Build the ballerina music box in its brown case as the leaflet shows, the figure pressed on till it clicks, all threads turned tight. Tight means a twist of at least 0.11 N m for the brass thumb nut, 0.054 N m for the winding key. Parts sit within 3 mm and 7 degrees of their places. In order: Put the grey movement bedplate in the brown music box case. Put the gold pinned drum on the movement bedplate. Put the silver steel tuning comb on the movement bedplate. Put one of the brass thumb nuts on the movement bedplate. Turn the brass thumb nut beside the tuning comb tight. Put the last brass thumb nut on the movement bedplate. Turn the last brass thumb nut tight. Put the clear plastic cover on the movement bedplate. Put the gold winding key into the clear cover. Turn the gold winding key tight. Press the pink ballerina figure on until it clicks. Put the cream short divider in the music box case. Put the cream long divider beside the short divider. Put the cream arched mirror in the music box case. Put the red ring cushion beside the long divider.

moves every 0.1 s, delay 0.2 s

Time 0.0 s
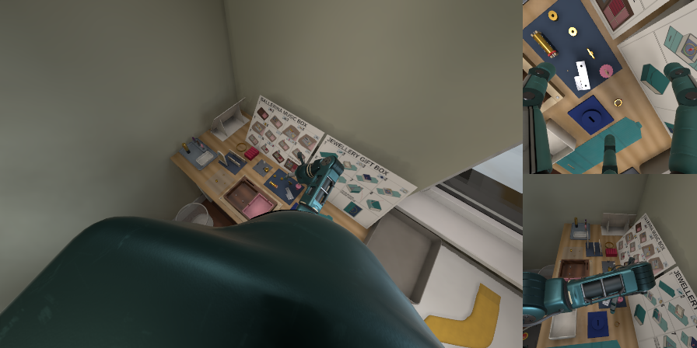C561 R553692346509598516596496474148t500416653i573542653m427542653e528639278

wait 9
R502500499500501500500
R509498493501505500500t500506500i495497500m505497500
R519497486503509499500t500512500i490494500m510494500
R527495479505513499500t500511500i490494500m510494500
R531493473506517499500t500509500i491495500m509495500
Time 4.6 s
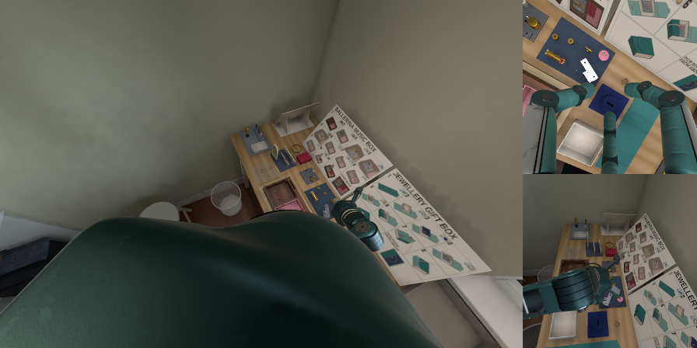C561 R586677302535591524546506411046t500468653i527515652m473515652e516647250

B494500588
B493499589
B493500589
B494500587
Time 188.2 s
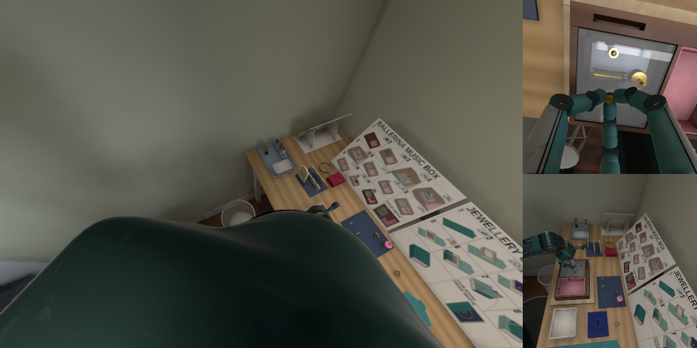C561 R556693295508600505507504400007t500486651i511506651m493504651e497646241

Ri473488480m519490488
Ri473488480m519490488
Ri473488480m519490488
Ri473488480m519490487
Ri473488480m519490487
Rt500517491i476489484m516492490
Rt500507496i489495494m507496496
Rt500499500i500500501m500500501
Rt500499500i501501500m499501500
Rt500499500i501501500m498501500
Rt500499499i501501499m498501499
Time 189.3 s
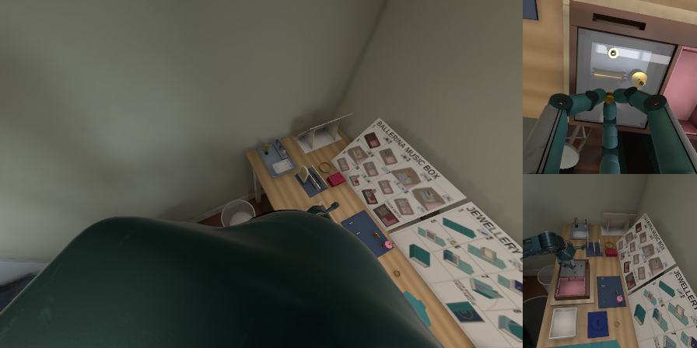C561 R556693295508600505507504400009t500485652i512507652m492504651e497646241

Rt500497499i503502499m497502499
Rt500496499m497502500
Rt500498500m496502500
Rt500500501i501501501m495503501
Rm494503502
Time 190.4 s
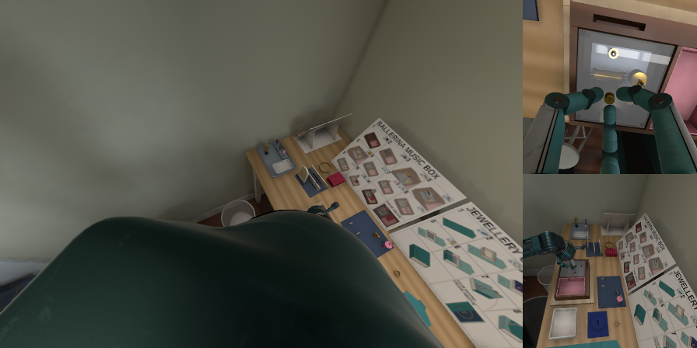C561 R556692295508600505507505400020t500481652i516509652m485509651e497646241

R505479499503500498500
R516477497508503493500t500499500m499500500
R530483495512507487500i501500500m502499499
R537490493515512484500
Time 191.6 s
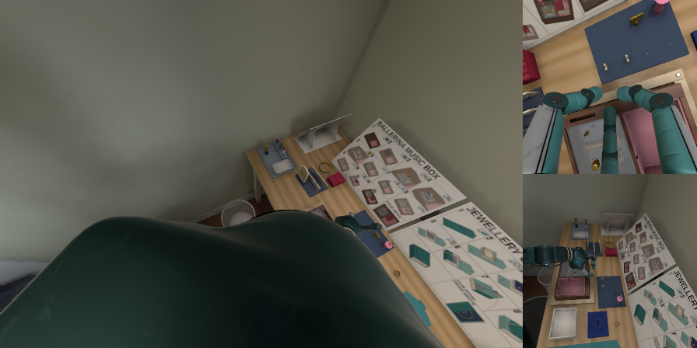C561 R591682290544587524461542418024t500480652i517510652m483510652e494646243

R543503496505524511500
R541504497501521515500
R539505496498518519500
R537507496495515522500
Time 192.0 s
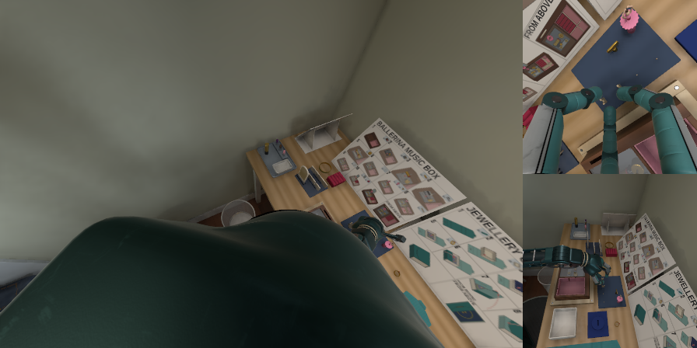C561 R609684287539591517430541441024t500479652i517510652m483510652e509647247

R536509496493512523500
R530511497493508520500
R524512497495505515500
R514508498497502509500
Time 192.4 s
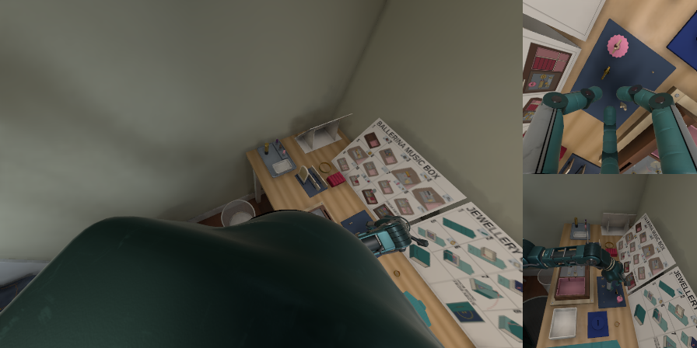C561 R623688285511599504411512455024t500479652i517510652m483510652e535642255

hold
hold
hold
hold
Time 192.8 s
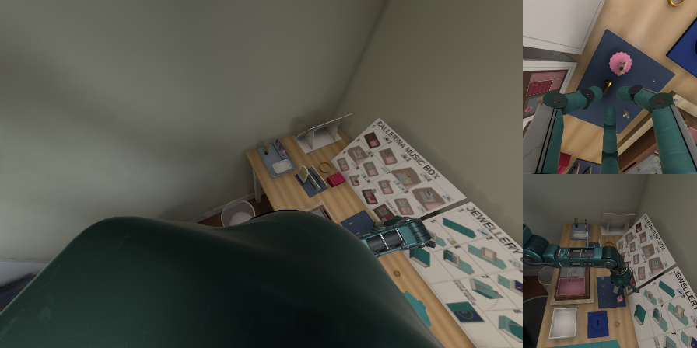C561 R628691284499600500410500457024t500479652i517510652m483510652e548636259

hold
R501508501
R501516501
R501518501
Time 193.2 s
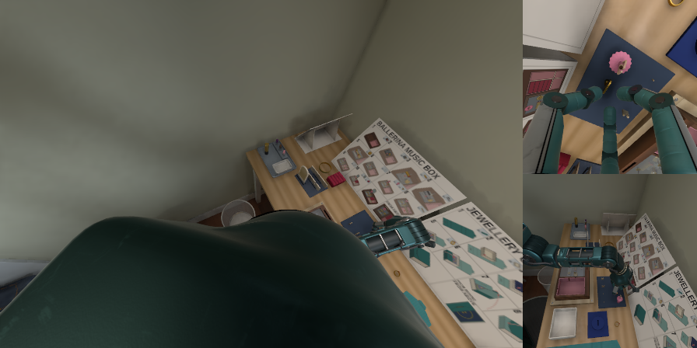C561 R628691285500600500410500457024t500479652i517510652m483510652e548636259

R500515501
R500511501
R500508500
R500505500
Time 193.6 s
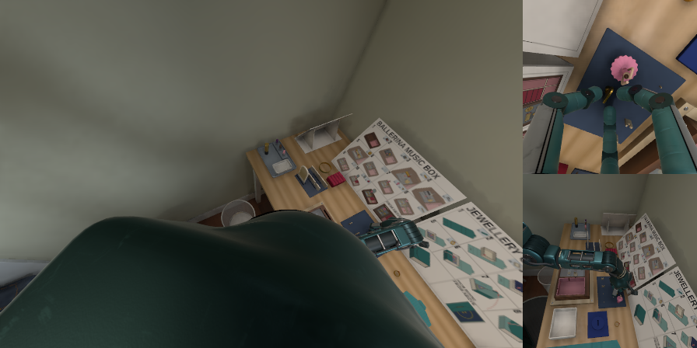C561 R628698285500600500410500457024t500479652i517510652m483510652e549635259

R500502500
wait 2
Rt500502500i499499500m502499500
Rt500504500i497498500m504498500
hold
Rt500504500i497498500m504498500
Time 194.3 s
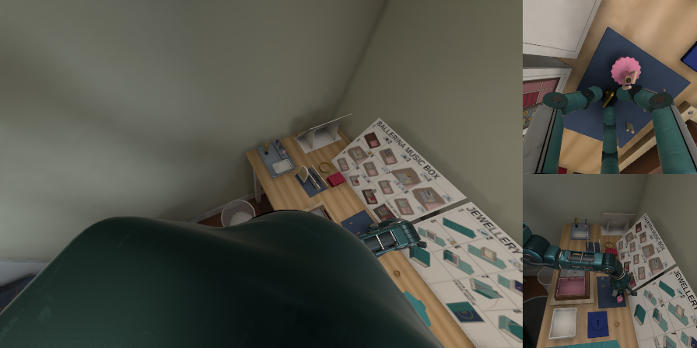C561 R628699285500600500410500457023t500480652i517510652m483510652e549635259

Rt500504500i497498500m504498500
Rt500504500i497498500m504498500
Rt500504500i496498500m504498500
Rt500504500i496498500m504498500
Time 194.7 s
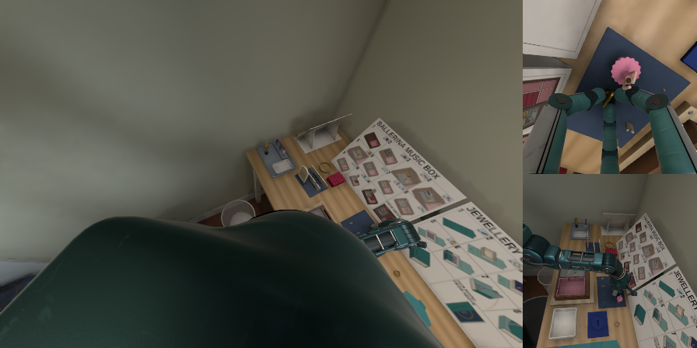C561 R628699285500600500410500457014t500485652i513508652m487507652e549635259

Rt500504500i496498500m504498500
Rt500499500i496498500m502499500
Ri495497500m500500499
Rm500500499
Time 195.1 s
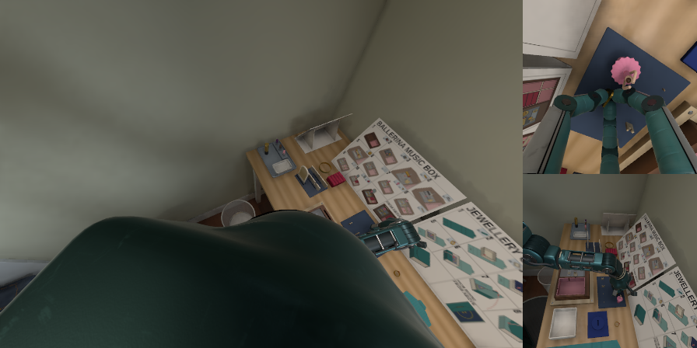C561 R628699285500600500410500457006t500488653i510506653m491505653e549635259

Rt500503498i497499498m503498498
Rt500509496i493496495m510494495
Rt500513494i488493491m515491491
Rt500514493i486491490m516491490
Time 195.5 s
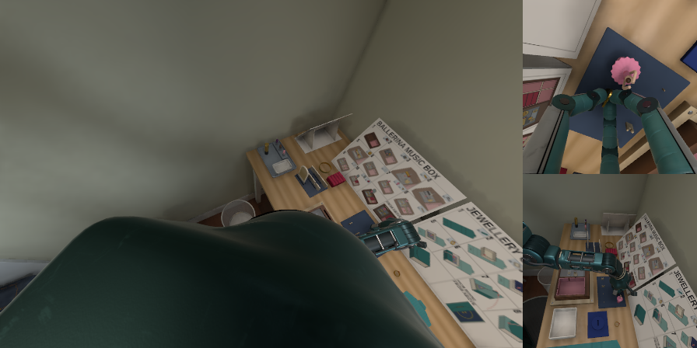C561 R628699285500600500410500457005t500487652i507504653m491505652e549635259

Rm514491491
hold
Ri486491491
Ri487491491m514491491
hold
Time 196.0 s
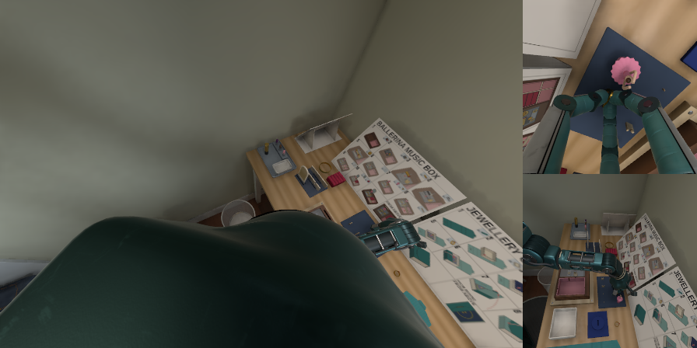C561 R628699285500600500410500457000t500489652i506503652m494504651e549635259

hold
R499488500501499495500i487491491m514491491
R496477500503499489500i487491491m514491491
R491473500505496483500i487491491m513491491
R486476499505493479500i487491491m513491491
R482480499505491477500i487491491m513491491
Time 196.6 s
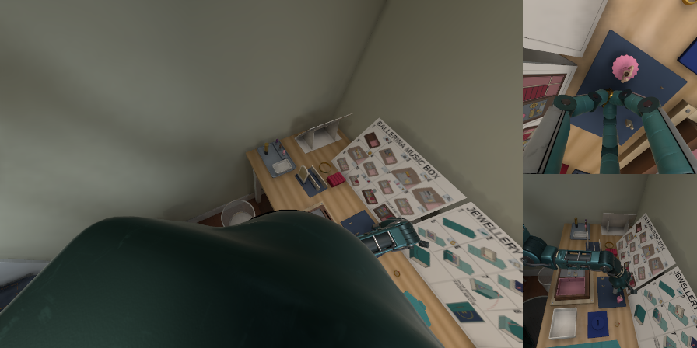C561 R628695285507600502410508457000t500489652i506503652m494504651e544638258

R479483500504489477500i487490491m513491491
R477486500503487478500i487490491m513490491
R475488500501486479500i488490491m513490491
R471490499497484481500i488490491m513490491
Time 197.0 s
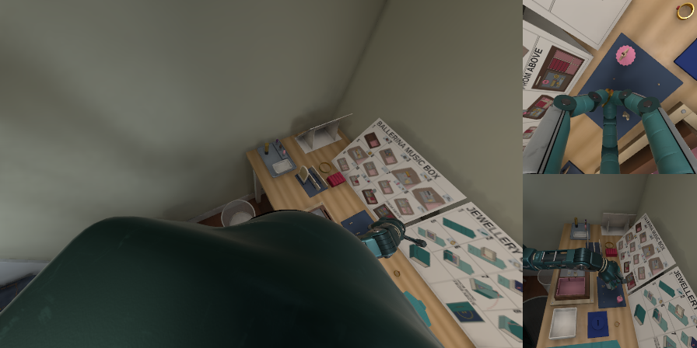C561 R622686285537592512423537448000t500489652i506503652m494504651e524645252

R467491500494481484500i488490491m513490491
R466492501491479489500i488490491m513490491
R466493501489478493500i488490491m513490491
R466496501488478495500i488490491m513490491
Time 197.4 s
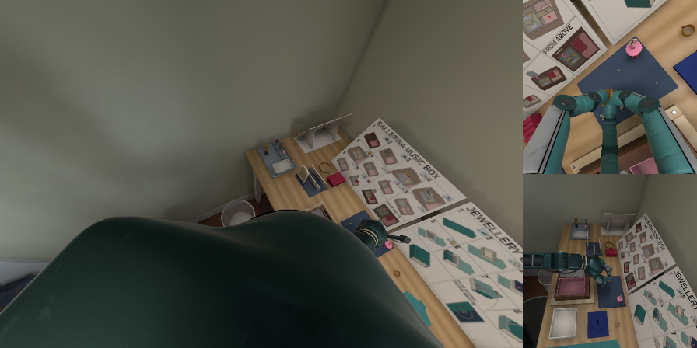C561 R611681286556580520450552431000t500489652i506504652m494504651e505647247

R466498501487478496500i488489491m513490491
R466499502487478498500i488489491m513490491
R466499502487479502500i488489491m513490491
R468501502486481508500i488489491m513489491
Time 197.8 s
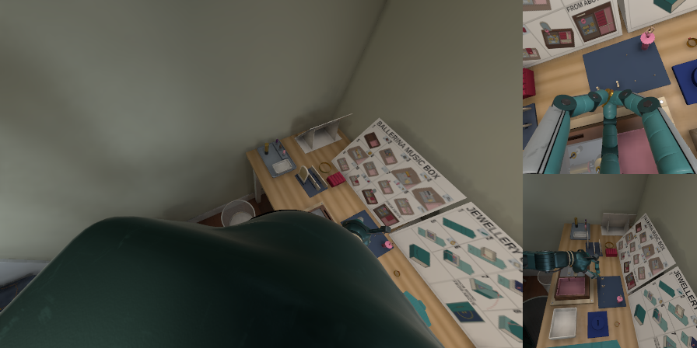C561 R596678286557579524479542412000t500489652i506504652m494504651e495646245

R472502501485483513500i488489491m513489490
R476502501485486517500i488489491m513489490
R477502501486488519500i489489491m513489490
R477503502486490521500i489489491m513489491
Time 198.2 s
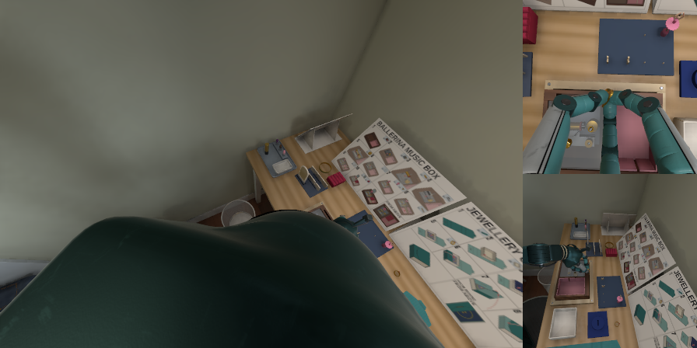C561 R583678287543587522503523403000t500489652i506503652m494504651e495646245

R477504502487492521500i489489491m513489491
R478505501488494519500i489489491m513489491
R480505501490497516500i489488491m513489490
R487503501494499510500i489488491m513489490
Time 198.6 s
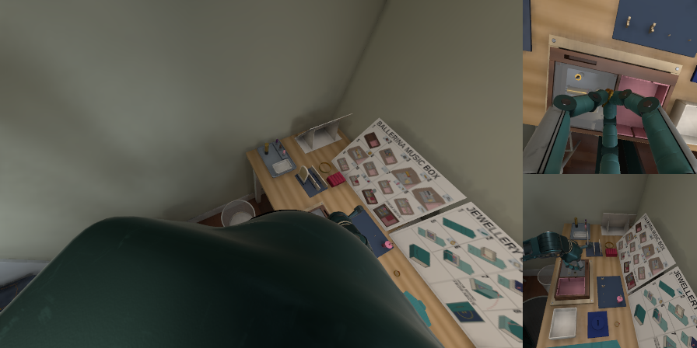C561 R572680287515598509514507401000t500489652i506504652m494504651e506647247

Ri489488491m513489490
Ri489488491m513489490
Ri485492490m513488490
R501501500m513488490
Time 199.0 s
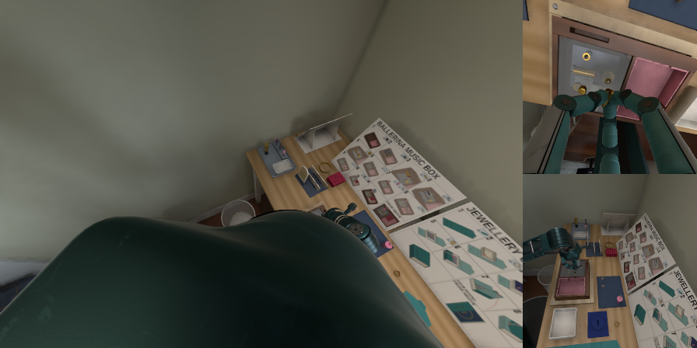C561 R566681287500600500517500401000t500489652i506504652m494504651e511647248

R501503501m513488490
R501504501m513488490
R500505501m513488490
R500505501m513488490
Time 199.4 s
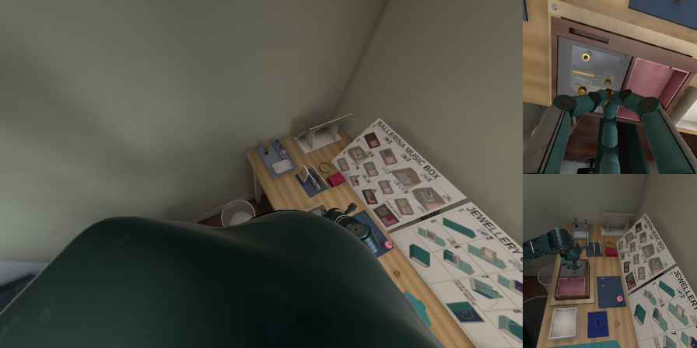C561 R566682288500600500517500401000t500489652i506503652m494504651e511647248

R500505501m512488490
R501505500m512488490
R501506500m512488490
R500506500m512487490
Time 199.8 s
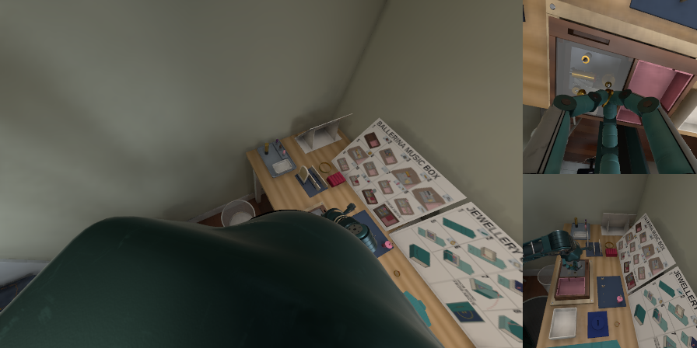C561 R566684288500600500517500401000t500489652i506503652m494504651e511647248

R500505500m512487490
R500505500m512487490
R500505500m512487490
R500505500m512487490
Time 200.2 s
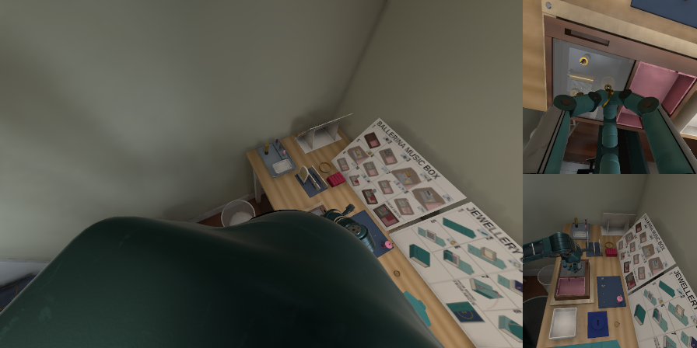C561 R567687288500600500517500401000t500489652i506503652m494503651e510647248

R500505500m512487490
R500505500t501512494m512487490
Rt501512494m512487490
R500500500t501512494m512487490
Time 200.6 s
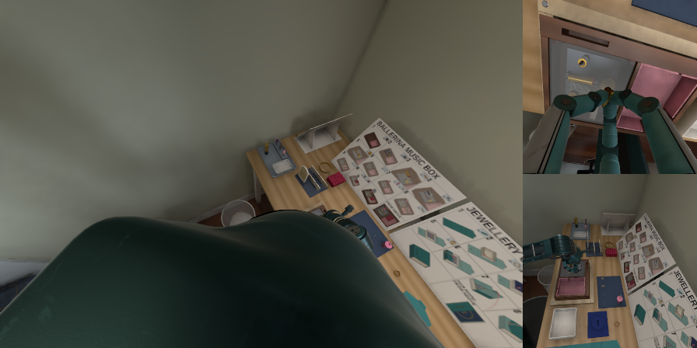C561 R567689288500600500517500401000t500489652i506503652m494503651e509647248

Rt501512494m512487490
Rt501512494
Rt501512494
Rt501512494
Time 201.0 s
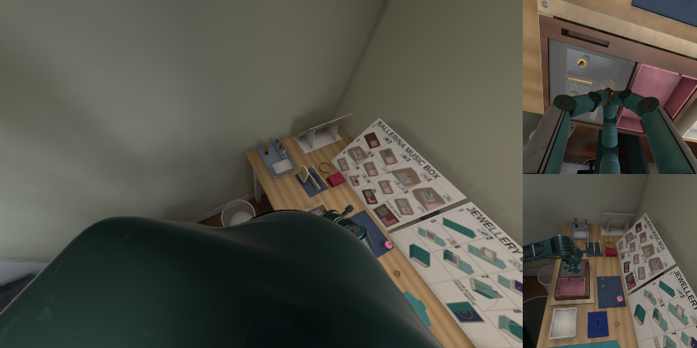C561 R567689288500600500517500401000t500489652i506503652m494503651e509647248

Rt501512494
Rt501512494
R499501500t501512494
R499502500500502501500t501512494
R499503500500515501500t501512494
R498503500500530500500
R498503500500538500500
R498503500500540500500
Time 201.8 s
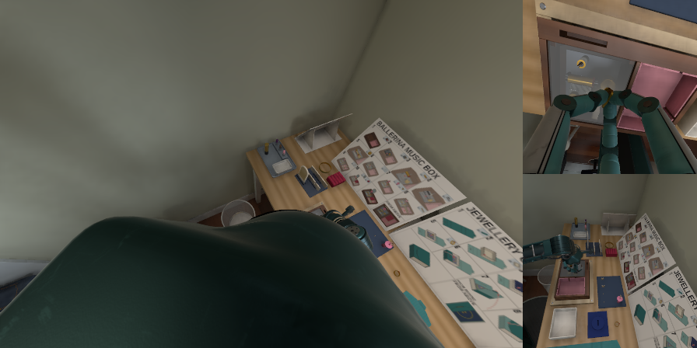C561 R566689288499600500509500400000t500489652i506503652m494503651e508647248

R498503500500541500500
R498503500500539500500
R499503500500526500500t501511494
R499502500t501511494
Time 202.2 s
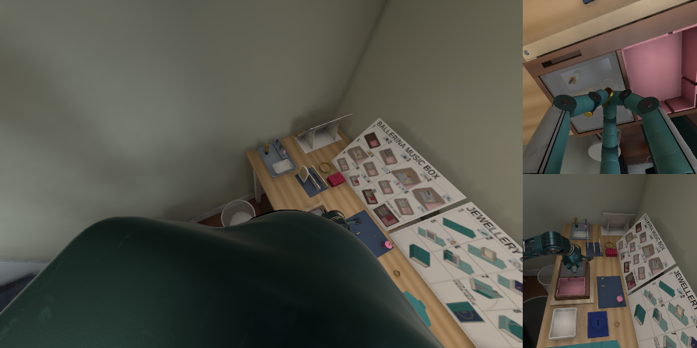C561 R566689288500600501455500411000t500489652i506503652m494503651e501647244

R499502500499503500500
hold
Rt501511495
R500500500500500500500t501511495
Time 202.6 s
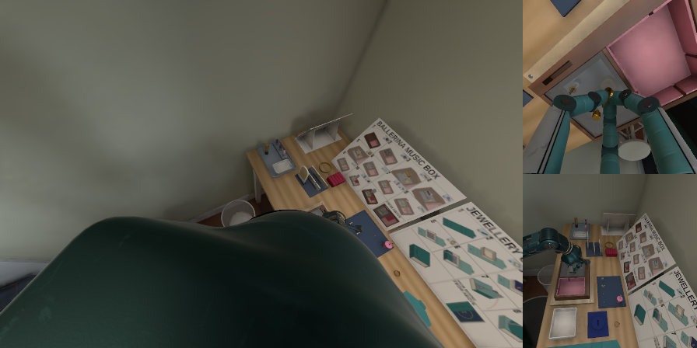C561 R566689288500600501435501424000t500489652i506503652m494503651e499647242

Rt501511495
Rt501512494
Rt501511494
Rt501510495i487492491m513492491
Rt500505498i494497497m506496497
Rt500499500i501500500m499500500
Rt500499500i501501500m499501500
Rt500498500i502501500m498501500
Rt500498500
Rt500496500i503502500m497502500
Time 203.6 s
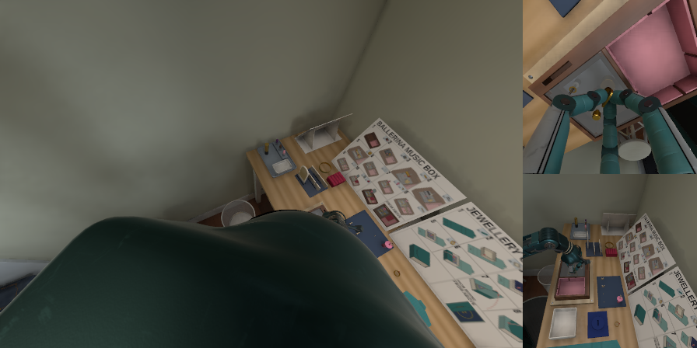C561 R566689288500600501435501424004t500487652i507504652m492504652e499647242

Rt500491500i511507500m489506500
Rt500488500i515509500m483510500
Rt500491500i512507501m487508501
Rm493504501
Rt500499500
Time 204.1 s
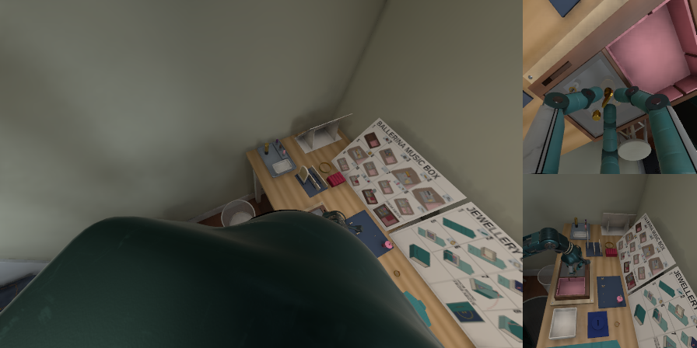C561 R566689288500600501435500424023t500478652i516509652m484509651e499647242

hold
hold
R498497499
R497494497
R498494492
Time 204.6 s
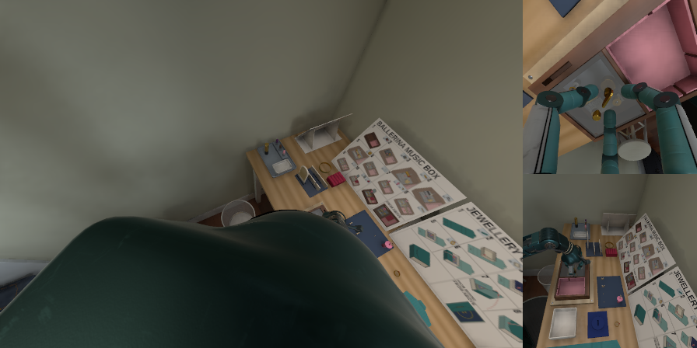C561 R566689288500600501435500424037t500474652i523513653m477513652e499647242

R500496489
R500499488
R499500490
R497500491
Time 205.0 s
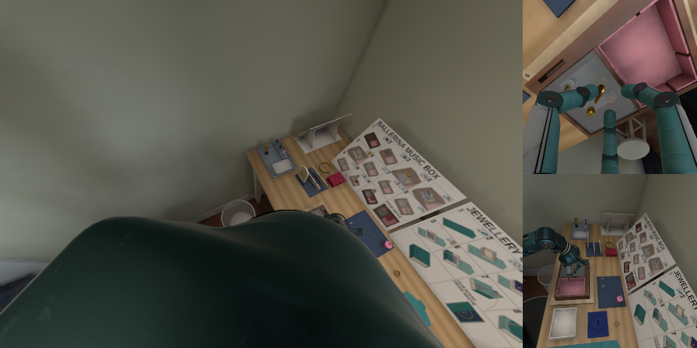C561 R565687285500600501435501424037t500474652i523513653m477513652e497646242

R494501491
R492501493
R491500496t500503499
R490500500
